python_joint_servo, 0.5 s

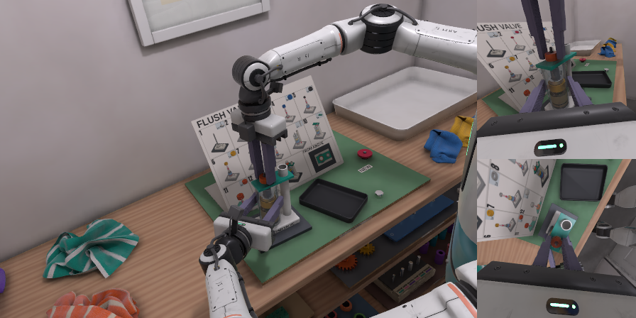R joints 104 7 -103 66 -73 85 160, 532 -20 191, 0 0 -100, -97 23 0, 28. L joints 61 37 -89 76 -12 38 -109, 532 -17 115, 14 -97 -20, -99 -15 0, 56. Torso joints 356. Base. Camera 162 523 682, 53 -65 -55, -83 -54 -15
right.servo_j([1.809, 0.118, -1.806, 1.145, -1.268, 1.491, 2.793])
right.gripper.move(0.028)
left.servo_j([1.073, 0.638, -1.549, 1.331, -0.202, 0.667, -1.896])
left.gripper.move(0.056)
torso.move(0.356)
base.move(0.000, 0.000, 0.000)

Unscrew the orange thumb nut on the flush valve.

right.servo_j([1.764, 0.129, -1.731, 1.140, -1.333, 1.530, 1.765])
right.gripper.move(0.000)
left.servo_j([1.072, 0.635, -1.558, 1.325, -0.209, 0.662, -1.893])
left.gripper.move(0.051)
